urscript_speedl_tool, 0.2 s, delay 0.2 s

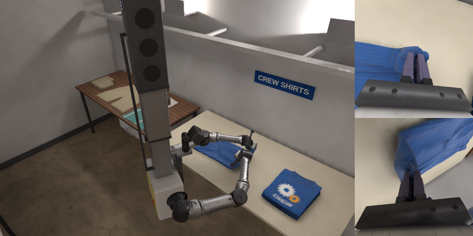R 377 1393 1474, -12 79 60, -70 -50 51, 5. L 520 1391 1623, 48 71 52, 73 0 -68, 7. Base. Camera 1529, -4 55 83, 100 7 0

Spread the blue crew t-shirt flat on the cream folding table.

speedl(in_tool([0.016, -0.068, -0.052, 0.06, -0.08, 0.12]), a=5) # right
rq_move(243) # right
speedl(in_tool([-0.020, 0.109, -0.020, -0.12, 0.01, 0.08]), a=5) # left
rq_move(241) # left
set_base([0.000, 0.000, 0.14])
